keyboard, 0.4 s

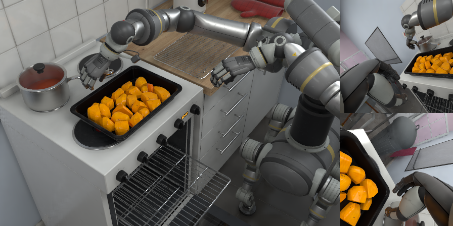R -247 751 991, -28 90 32, -62 9 -78, 33, tips 13 17 104, 18 62 105, 3 64 105, -10 63 102, -23 69 92. L 153 682 911, -40 91 8, 90 37 24, 33, tips 13 -18 104, 18 -62 105, 3 -65 105, -10 -64 102, -23 -66 92. Camera 1817, 0 67 75, 100 0 0

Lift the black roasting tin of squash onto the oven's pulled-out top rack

R> a17 f11 s15 i4 j4 thumb -1 -6 1 index 0 3 1 middle 0 -2 0 little 0 -1 0 L> a26 f38 w38 k1 e13 j9 z3 thumb -1 16 4 index 0 -7 2 middle 0 -2 1
